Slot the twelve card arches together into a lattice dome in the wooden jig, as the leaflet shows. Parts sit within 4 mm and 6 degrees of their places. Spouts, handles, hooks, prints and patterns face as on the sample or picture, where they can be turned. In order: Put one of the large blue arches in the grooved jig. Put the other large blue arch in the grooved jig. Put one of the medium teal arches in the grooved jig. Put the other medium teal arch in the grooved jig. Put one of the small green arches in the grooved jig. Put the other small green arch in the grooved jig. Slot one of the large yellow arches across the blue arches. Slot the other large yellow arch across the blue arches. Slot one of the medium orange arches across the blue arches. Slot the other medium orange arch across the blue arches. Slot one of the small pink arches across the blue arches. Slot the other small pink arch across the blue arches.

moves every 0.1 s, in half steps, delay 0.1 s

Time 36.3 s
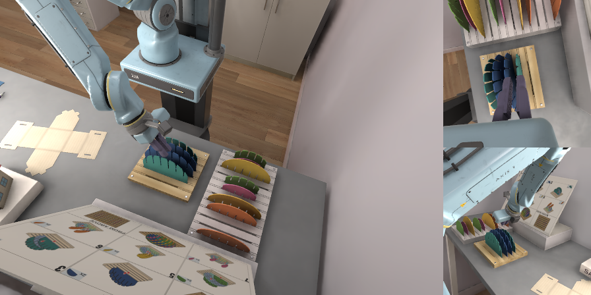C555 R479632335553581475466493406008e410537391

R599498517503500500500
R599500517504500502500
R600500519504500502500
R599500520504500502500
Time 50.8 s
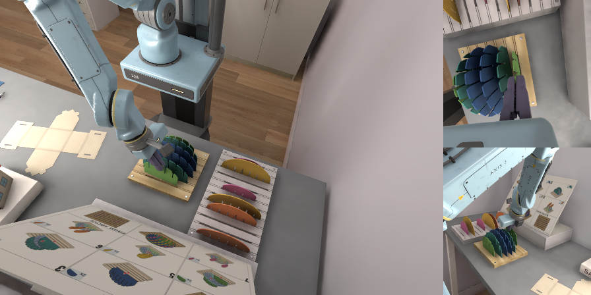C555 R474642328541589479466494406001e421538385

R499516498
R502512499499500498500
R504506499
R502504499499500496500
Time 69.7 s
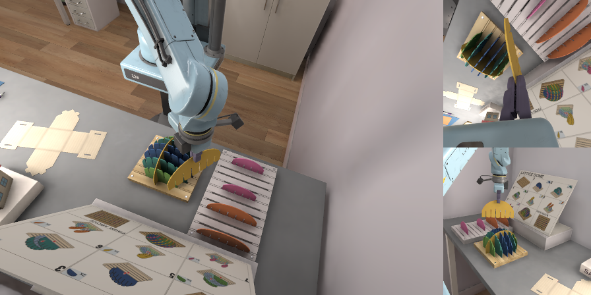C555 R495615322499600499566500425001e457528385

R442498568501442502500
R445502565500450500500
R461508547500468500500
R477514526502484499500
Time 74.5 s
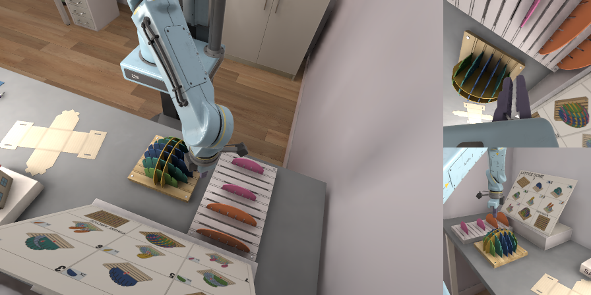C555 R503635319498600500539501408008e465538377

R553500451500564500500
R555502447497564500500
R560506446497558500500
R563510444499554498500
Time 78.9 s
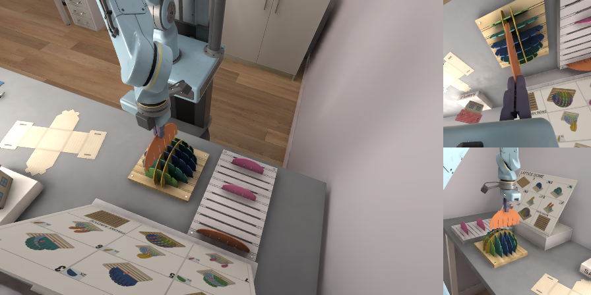C555 R473617339499600499591500458001e443519397

R480512526502488499500
R492510512500496500500
R498504504
hold
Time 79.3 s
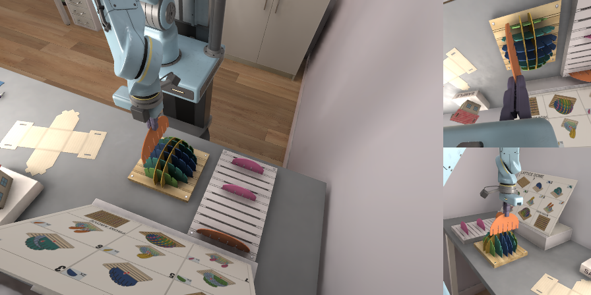C555 R469619345499600500594501467001e440516401

hold
hold
hold
R499510498501500502500
R499520498
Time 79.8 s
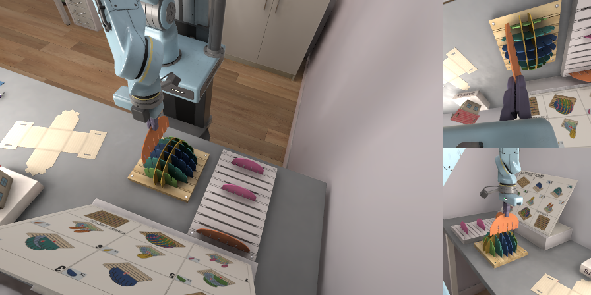C555 R469619344499600500594501466001e440516401

R502534499501500502500
R501544502
R500550500
R500550500
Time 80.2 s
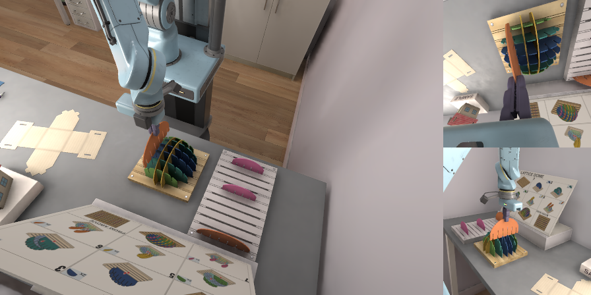C555 R469625344498600501594502466001e441519397

R500544500
R500536500e498518478
R500532500e496518480
R500532500
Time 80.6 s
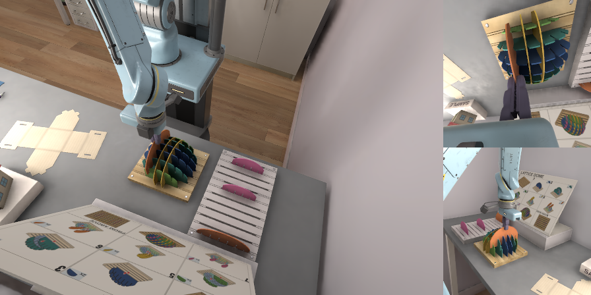C555 R469634344498600501594502466001e441524392

R500532500
R500532500
R500524500
R500514500
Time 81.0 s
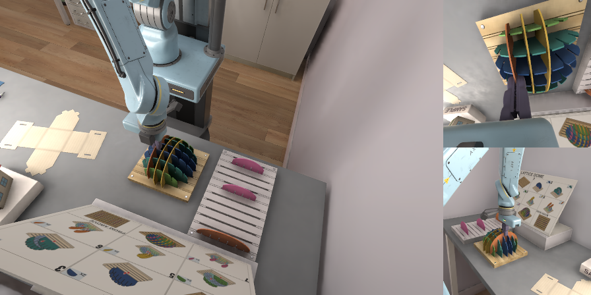C555 R469641344498600501594502466001e442527388

R500508500
hold
hold
R500500500
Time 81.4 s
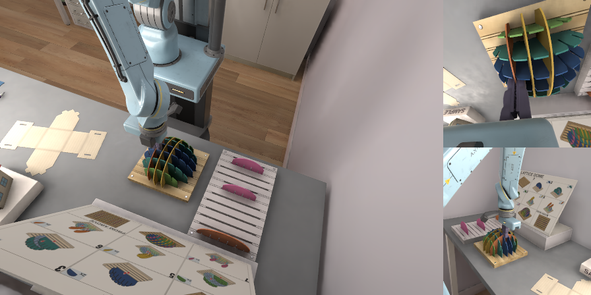C555 R469643344498600500594502467001e442528387

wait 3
R500500500500500500510
R500500500500500500503
hold
R502496499
R504486499
R504470499
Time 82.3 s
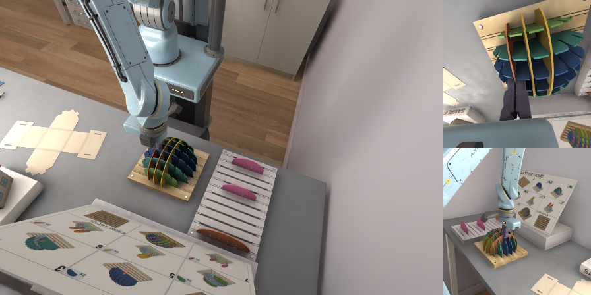C555 R469643344498600501594502466004e442528387

R503456495500504500500
R509444485500514500500
R523448468502526499500
R541464446502538499500
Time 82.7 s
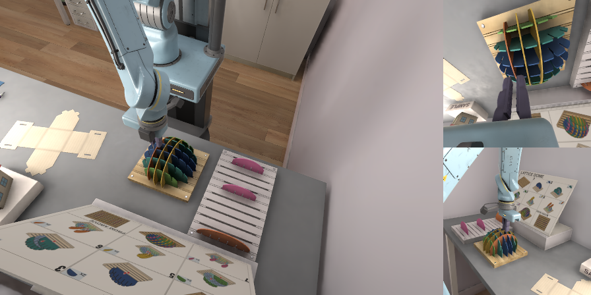C555 R470634343498600500592502462008e442524391

R554480427502550499500
R559492424502556499500
R556498423502558499500
R553502426500558497500e542546456
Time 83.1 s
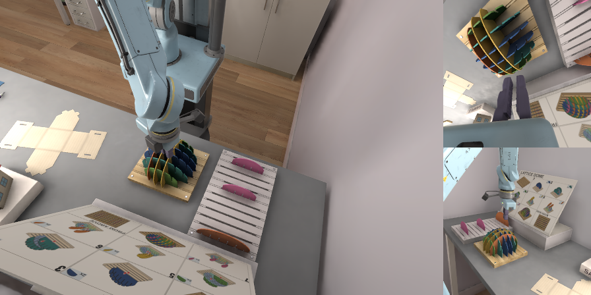C555 R481628329499600502574502432008e451528385

R554500427500560497500e541548459
R553500432500560497500
R553502429500560497500
R553502429499558496500
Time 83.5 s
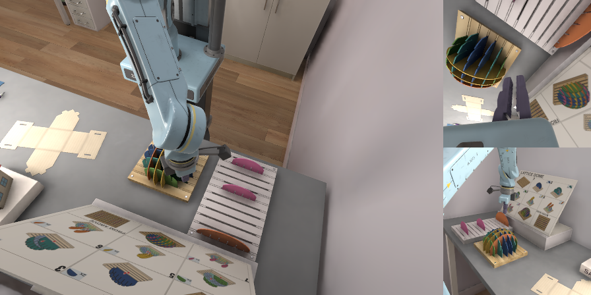C555 R492628313501600502536501407008e461539377

R554502427497556497500
R551506430499550498500
R548512432499546498500
R543528439497542497500
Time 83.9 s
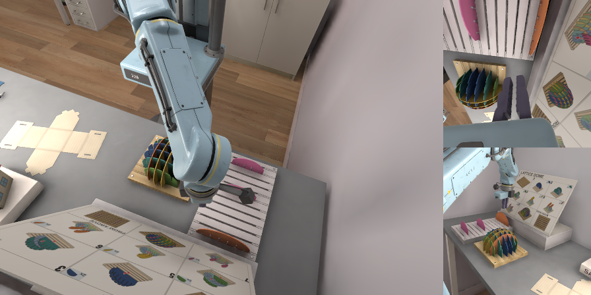C555 R504629297504600500495500400008e473553369

R535542448497536497500
R522546464499526498500
R510540481498514501500
R503520495
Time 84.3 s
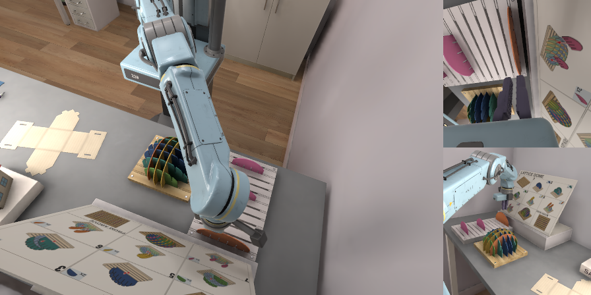C555 R512637286505600498468500405008e482573363

R502508499499500498500
hold
R498500501500500500500
R500500500
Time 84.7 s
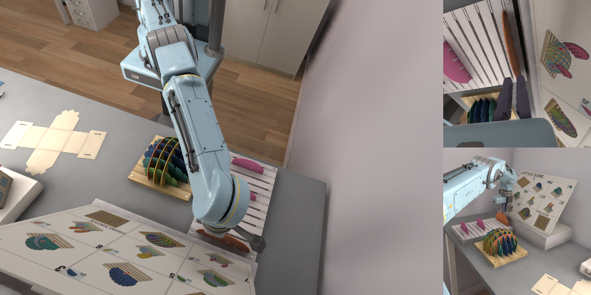C555 R512639286505600497467499406008e483576363

R500512500
R500528500
R500532500
R501522502
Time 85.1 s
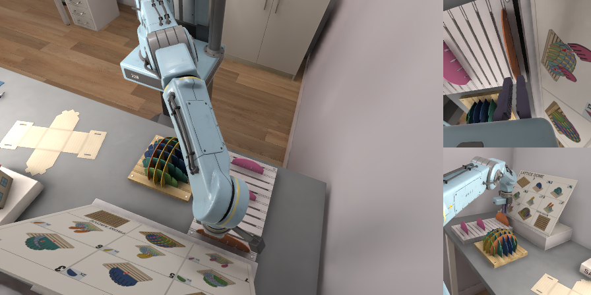C555 R512642286505600497467499406008e483577363

R501510502
R500508500
R500508500
R500506500500500500492
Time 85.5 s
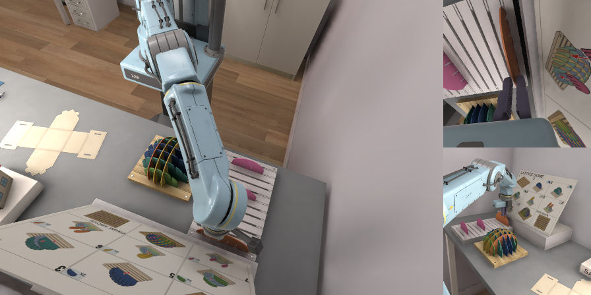C555 R512646286505600497467499406008e483578362

hold
hold
hold
hold
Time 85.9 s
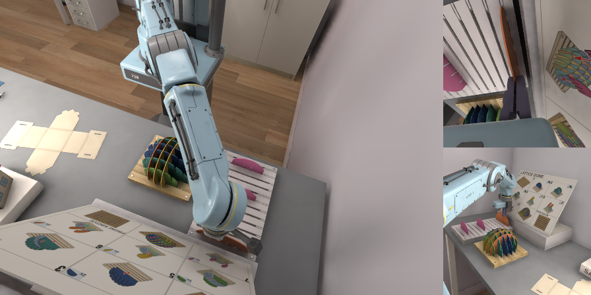C555 R512646286505600498467499406001e483578362

R500494500
R500486500
R498476501
R498470501
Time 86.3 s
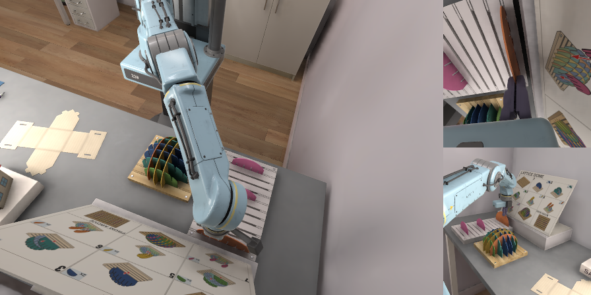C555 R512645286505600498467499406001e483578362

R488456504500490500500
R475442510500474500500
R454434517500458500500
R442434521500446500500e443426515
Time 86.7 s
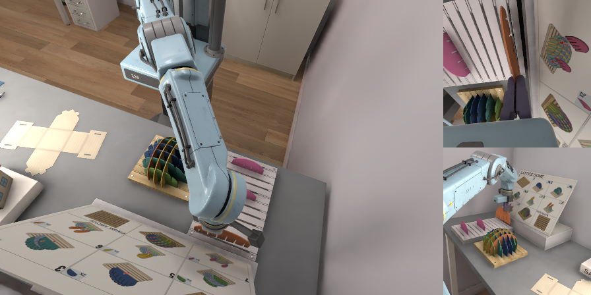C555 R510636287505600498475499403001e480570364

R439440529500438500500e438426519
R445448540500438500500e444428523
R454460551501436502500
R460470558501436502500
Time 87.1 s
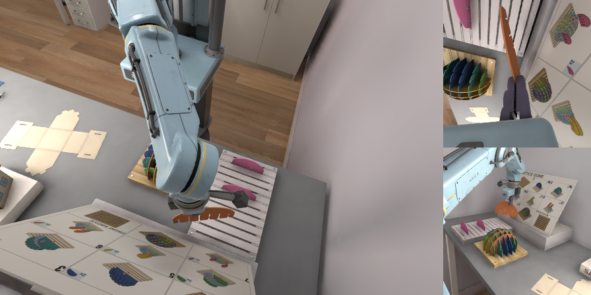C555 R497623294505600500519499402001e468553368

R468480565501436502500
R473486571502438499500
R476492579502438499500
R477496583501436502500
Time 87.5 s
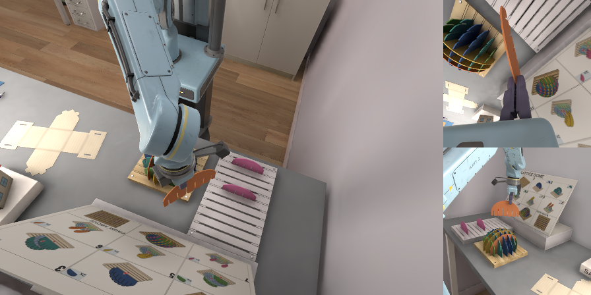C555 R490618307504600504562500422001e458539376

R480498586501440502500
R481500588500448500500
R484506572500462500500e471466534
R491512546501478502500
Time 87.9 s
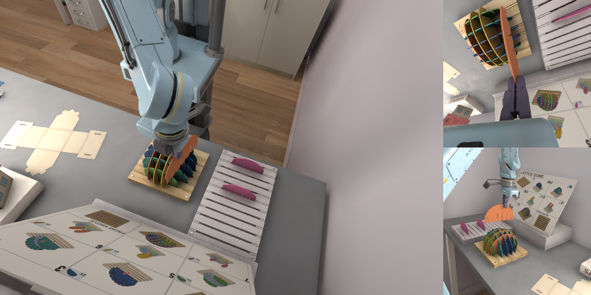C555 R485618326502600506590501456001e451527387

R495512519503490500500
R498506507
hold
hold
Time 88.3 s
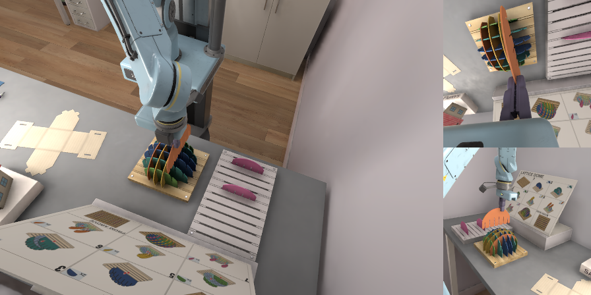C555 R484620333501600507594501466001e448525389

R502508499
R502518499
R502534499
R500544500
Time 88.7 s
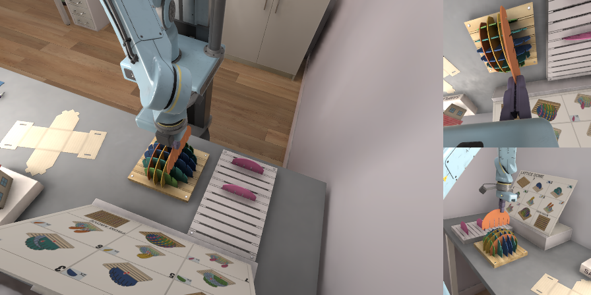C555 R484622333501600507594501466001e448526388

R500550500
R500550500
R500544500
R498536501
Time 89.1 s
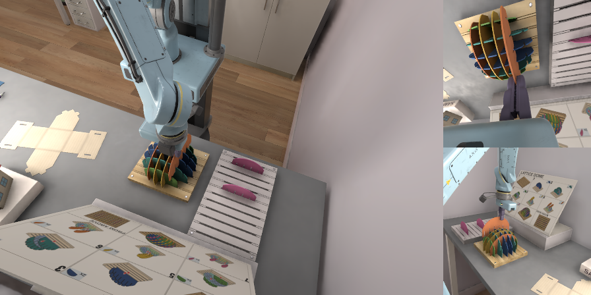C555 R484632333501600507594501466001e449531383

R498532501
R500532500
R502532499
R500530500
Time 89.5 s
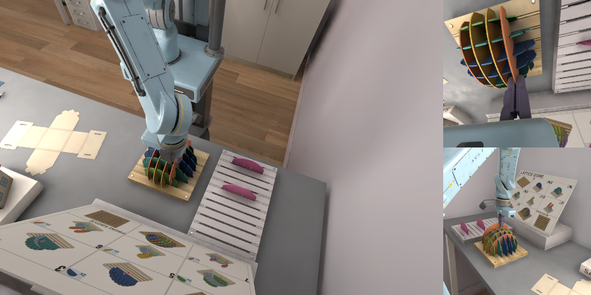C555 R484639333501600507594501467001e449534380

R500524500497500500500
R500518500
hold
hold
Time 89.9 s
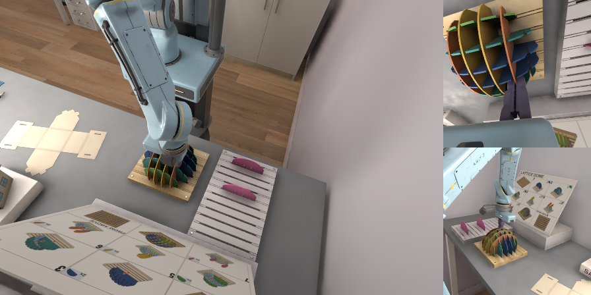C555 R484644333501600506594501467001e450536378

R500502500500500500510
R500502500500500500503
hold
R502496499
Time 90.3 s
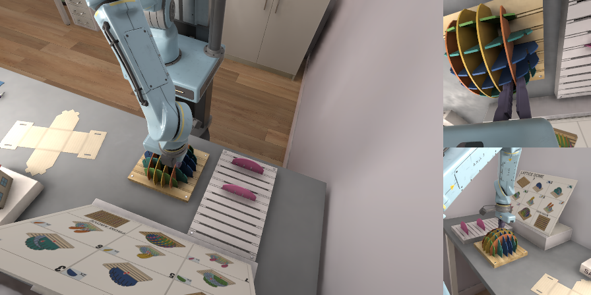C555 R484644333501600506594501467011e450537378

R503490497
R504482499
R503476500
R500472500
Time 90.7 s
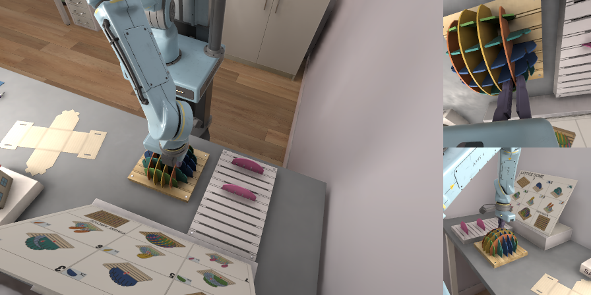C555 R484642332501600506594501467008e450536379

R503470500500502500500
R520472502500512500500e506488511
R541476506500526500500
R562488509498542501500
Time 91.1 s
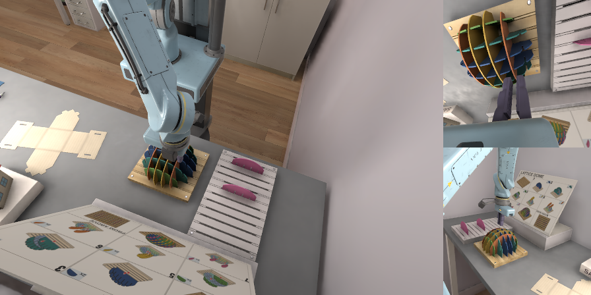C555 R486636333501600506593501463008e451532381

R578496511498556501500
R581500511498562501500
R574500509497564503500
R567500510497564503500
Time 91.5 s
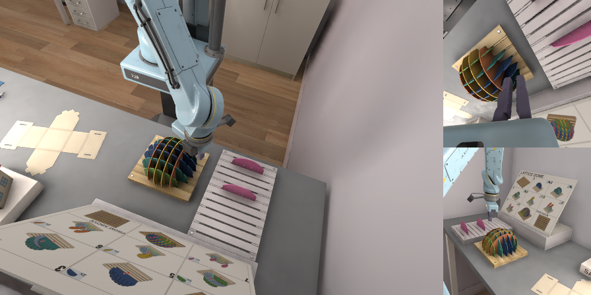C555 R501635335502600504572501431008e463531383

R564500510498564501500
R567500510498564501500e557504510
R568500511500564503500
R570504510500564503500
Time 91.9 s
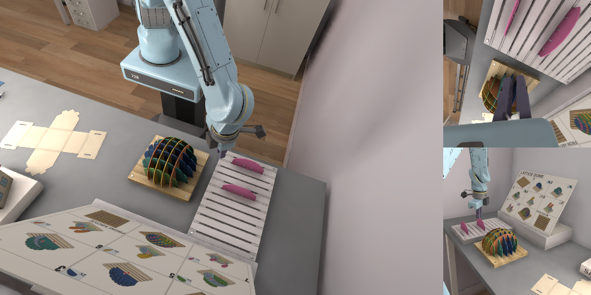C555 R516634337501600500531500405008e477531386

R573508510500562503500
R571522512500560503500
R566536511498554501500
R543540506500536500500
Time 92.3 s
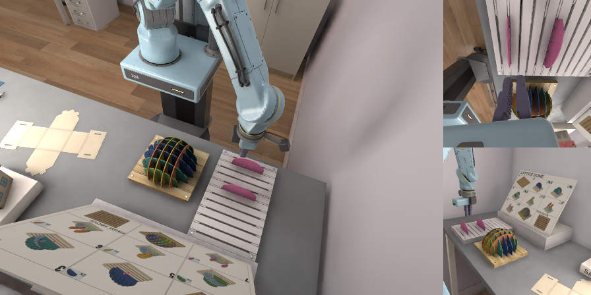C555 R532637339499600499484499401008e492535389

R518534503500520500500
R503520500500508500500
hold
hold
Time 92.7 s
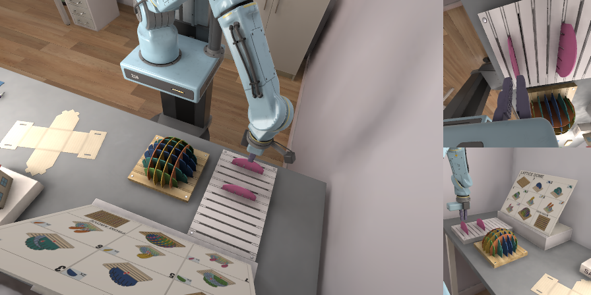C555 R538644340499600499466499406008e499540388

hold
R499514498
R499526498
R500524500
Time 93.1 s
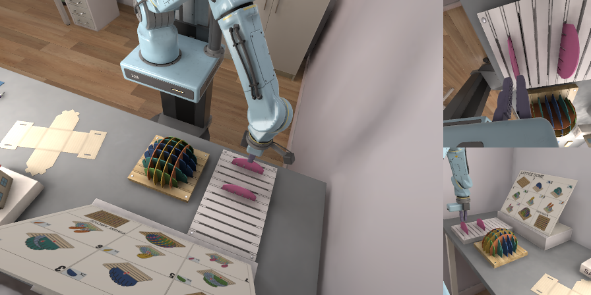C555 R538646340499600499467499406008e499540388

R500512503
R500506503
R501508502
R501506502
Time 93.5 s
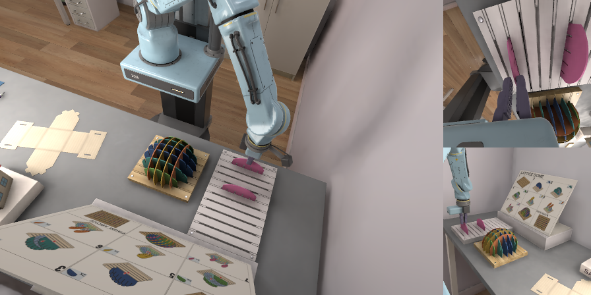C555 R538648340499600499467499406008e500542387

R500504500500500500492
hold
R500500500
hold
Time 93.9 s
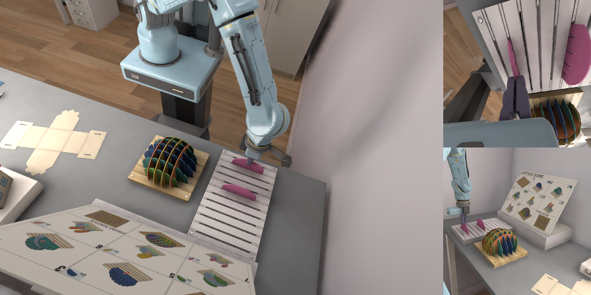C555 R538649340499600499467499406001e500542387

hold
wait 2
R500492500
R500484500
R500474500
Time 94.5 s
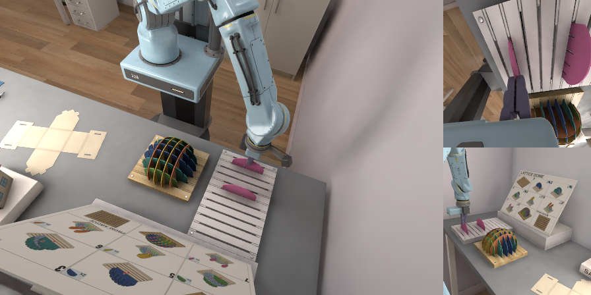C555 R538649340499600500467499406001e500542387

R497466500
R481456505500490500500e470468511
R462450513500478500500
R439448524500466500500
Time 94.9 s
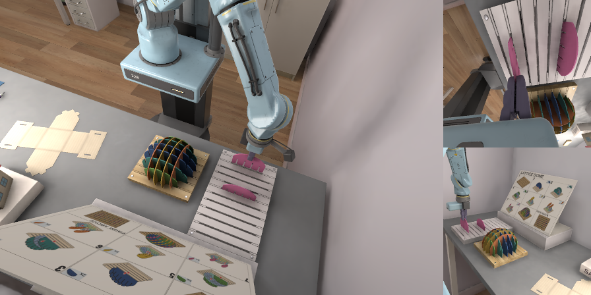C555 R536641341499600499469499405001e497537389

R423450529500454500500
R416452530500446500500
R415454525501442502500
R415458523501440502500
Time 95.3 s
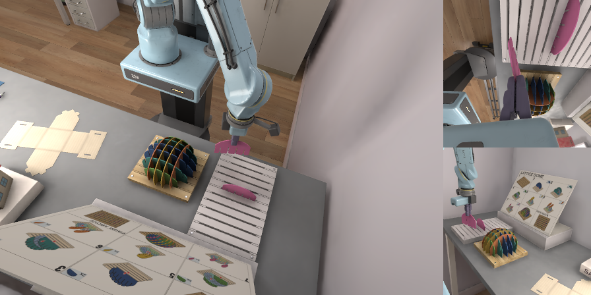C555 R521630346499600499502499400001e483525394

R413466517501440502500
R412472509501440502500
R410478503500438500500e425480515
R408486498500440500500
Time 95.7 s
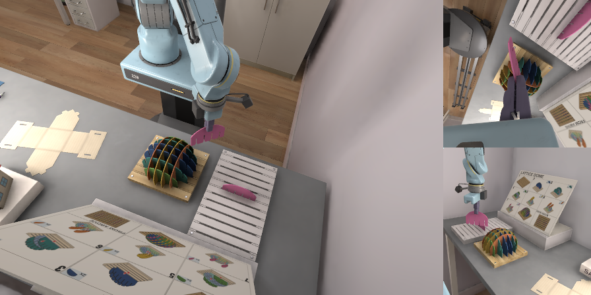C555 R502622350499600499545500411001e467517400

R404490493501440502500
R403494489501442502500
R401500485500444500500
R404506483500452500500
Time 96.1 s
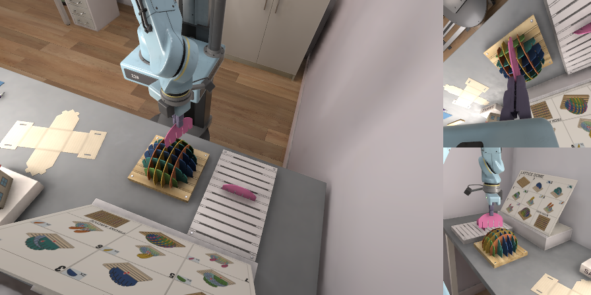C555 R481620349499600500580501440001e452514402

R418514484500462500500
R448522490500478500500
R473526496500488500500
R492518499
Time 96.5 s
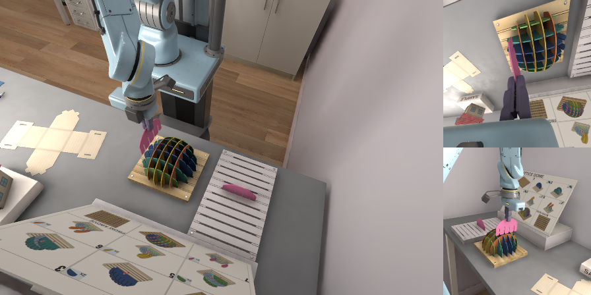C555 R464623346500600500593500464001e442516401

hold
hold
hold
R500508500500500503500
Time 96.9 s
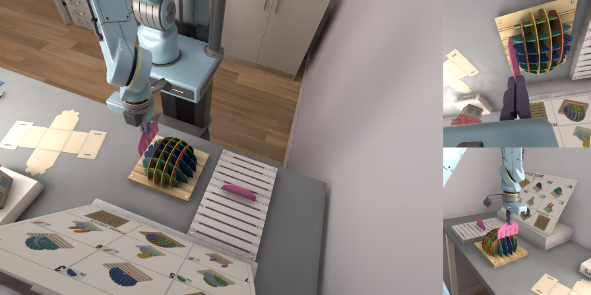C555 R463625346499600500594501466001e441517400

R500518500
R502534499
R502544499501500502500
R500546500
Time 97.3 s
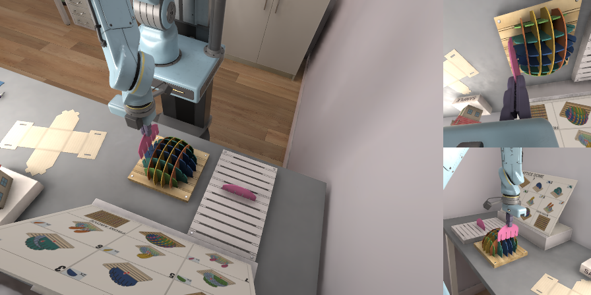C555 R463629346498600500594502466001e442519398

R500544500
R500538500e495520475
R500532500
R500526500
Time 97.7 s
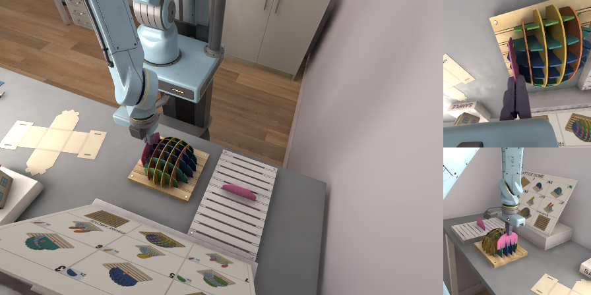C555 R463638346498600501594503466001e442523392

R500524500
R500524500
R500524500
R500520500
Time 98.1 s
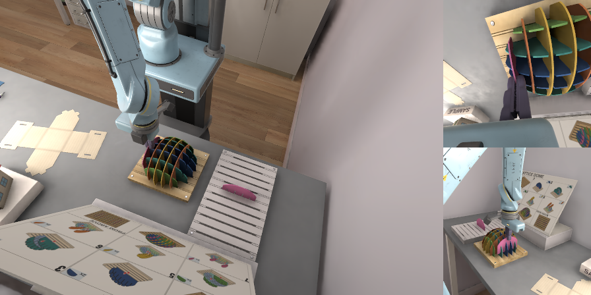C555 R463644346498600501594502466001e443526388

R500514500
R500508500
hold
hold
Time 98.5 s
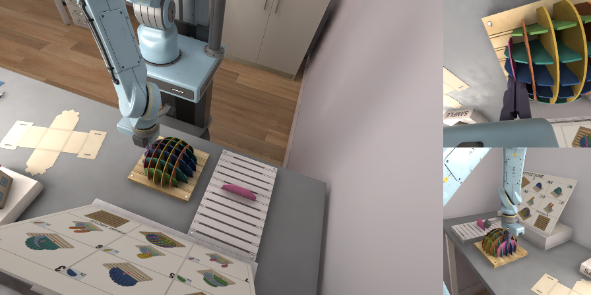C555 R463647346498600500594502466001e443528386

R500502500500500500510
R500502500500500500503
R500500500
R502492499
R503484497
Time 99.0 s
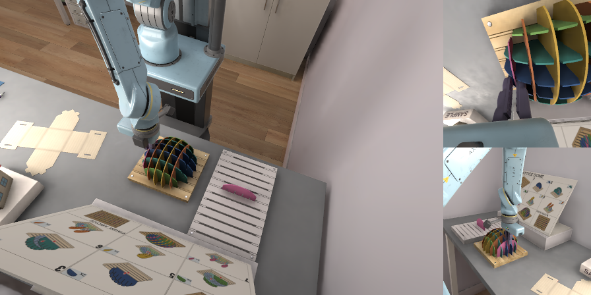C555 R463647346498600501594502466008e443528387

R502478499
R500472500
R500466500
R507458497500506500500
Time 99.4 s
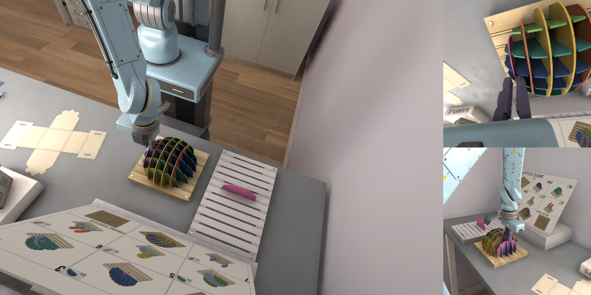C555 R464642346498600500594502466008e443526389

R519450492500516500500
R540452483500528500500
R567464471499540498500
R585482462499548498500
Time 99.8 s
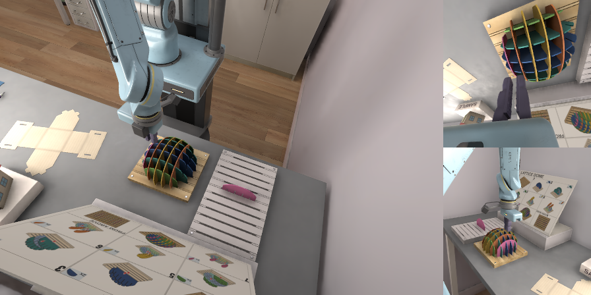C555 R468632344498600500589502455008e446521394

R592494461500556500500
R591500462500560500500e563526472
R586500463500560500500
R582500464499560498500
